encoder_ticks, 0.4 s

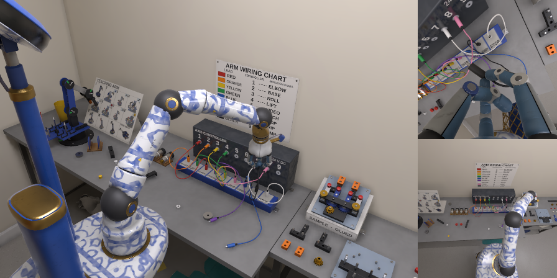R joints -6 40 -46 82 43 64 103, 596 -184 1054, 23 8 -97, -85 -47 -24, 14, tips 0 28 101, 8 0 142, -9 0 142. Torso joints 575. Base. Camera -372 -681 1841, 67 52 -53, 62 -79 1
1980,2500,1526,2986,2539,2777,3215,14,0,28,101,8,0,142,-9,0,142,575,0,0,2048

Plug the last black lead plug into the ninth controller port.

2001,2631,1545,2923,2670,2659,3401,15,0,28,102,-9,-3,132,7,-2,133,575,0,0,2048
